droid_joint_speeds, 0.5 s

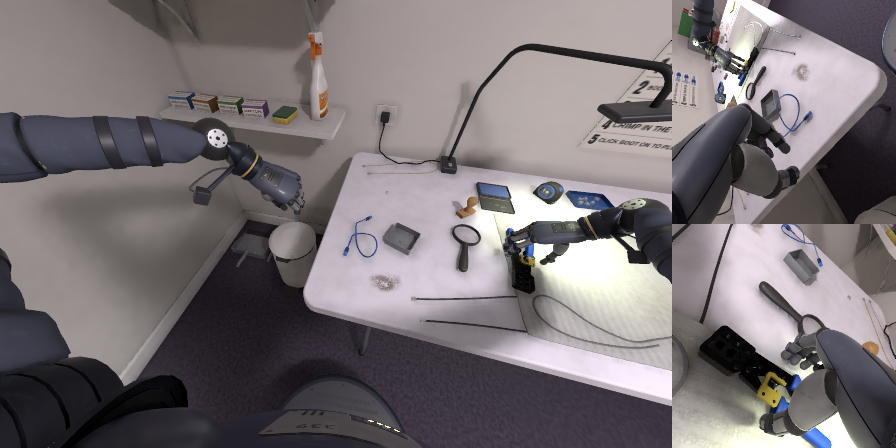R joints 62 55 -63 44 114 -84 -96, 555 -471 773, 0 0 -100, 21 98 0, 73, tips 15 3 124, 21 91 126, 4 91 126, -13 92 122, -27 90 109. L joints 117 56 -125 108 -52 44 102, 505 186 913, 35 -2 -94, 21 98 6, 8, tips 15 -30 124, 15 -64 126, 7 -44 74, -10 -40 66, -21 -39 59. Torso joints 604. Base. Head 9 49. Camera 128 12 1313, 65 10 -75, 15 -99 0

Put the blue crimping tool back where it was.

[0.07, 0.35, 0.05, 0.72, 0.08, 0.13, 0.65, 0.24, 0.000, 0.000, 0.000, 0.000, 0.000, 0.000, 0.000, 0.000, 0.000, 0.000, 0.000, 0.000, 0.000, 0.000, 0.000, -0.01, 0.00, 0.00, 0.00, 0.00, -0.01, 0.00, 0.92, 0.000, 0.000, 0.000, 0.000, 0.000, 0.000, 0.000, 0.000, 0.000, 0.000, 0.000, 0.000, 0.000, 0.000, 0.000, 0.003, 0.000, 0.000, 0.000, 0.00, 0.00]
